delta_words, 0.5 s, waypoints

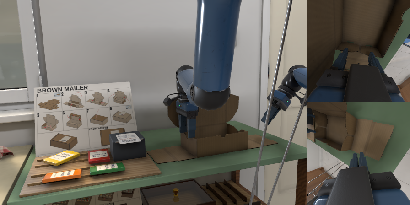R 452 275 1049, -56 83 -2, 62 44 65, 8. L 120 295 995, 0 100 1, 32 1 -95, 64. Base. Camera 376, -1 17 99, 100 4 0

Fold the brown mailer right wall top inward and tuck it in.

R right 66 down 50 away 72 tipnear 22 cw 14 tipleft 1 close 8 L right 1 down 7 near 2 tipnear 1 B500500500
